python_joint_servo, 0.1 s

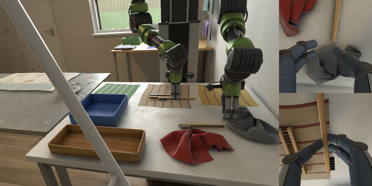R joints -36 -1 77 23 -109 36, 301 -12 55, 0 0 -100, 100 2 0, 6, tips 0 -12 145, 12 11 147, -12 11 147. L joints -5 18 57 4 -115 7, 482 179 79, 0 0 -100, -100 -2 0, 31, tips 0 24 145, 12 -24 147, -12 -24 147. Torso joints 810. Base. Camera 1095 -6 451, -88 -21 -42, -19 98 -7
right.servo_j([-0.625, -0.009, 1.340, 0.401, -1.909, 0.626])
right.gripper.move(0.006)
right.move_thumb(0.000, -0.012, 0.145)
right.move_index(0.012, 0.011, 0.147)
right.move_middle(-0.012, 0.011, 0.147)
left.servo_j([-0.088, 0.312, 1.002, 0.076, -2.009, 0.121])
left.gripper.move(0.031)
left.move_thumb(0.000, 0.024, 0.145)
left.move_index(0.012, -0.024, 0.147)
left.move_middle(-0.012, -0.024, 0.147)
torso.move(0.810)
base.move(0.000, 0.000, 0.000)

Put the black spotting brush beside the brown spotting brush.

right.servo_j([-0.603, -0.093, 1.427, 0.399, -1.915, 0.623])
right.gripper.move(0.000)
right.move_thumb(0.000, -0.003, 0.141)
right.move_index(0.012, 0.003, 0.143)
right.move_middle(-0.012, 0.003, 0.143)
left.servo_j([-0.129, 0.305, 1.005, 0.111, -2.001, 0.173])
left.gripper.move(0.011)
left.move_thumb(0.000, 0.009, 0.140)
left.move_index(0.012, -0.013, 0.144)
left.move_middle(-0.012, -0.013, 0.144)
